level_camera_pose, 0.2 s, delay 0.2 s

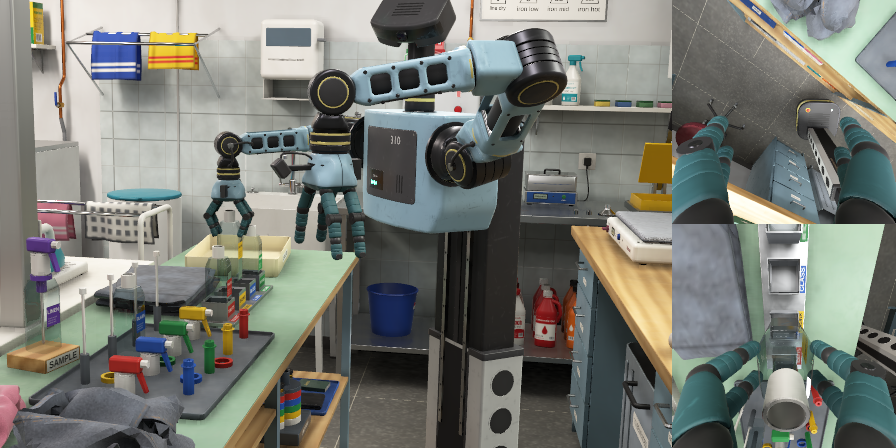R -268 385 2186, 1 100 0, 99 -1 -16, 50, tips 19 -31 130, 19 35 131, -19 34 131, -19 -32 131. L -6 237 1263, 0 100 0, -44 0 90, 112, tips 19 66 131, 19 -66 131, -19 -66 131, -19 66 131. Base. Camera 599, 0 16 99, 100 -2 0
R433596797501600500599499484050t500500500i500500500m500500500r500500500 L498559566500600500456500590112t500500500i500500500m500500500r500500500 B500500500

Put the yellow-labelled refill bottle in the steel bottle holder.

R433600797500600500599500484035t500517496i500474494m500474493r500524493 L499559566
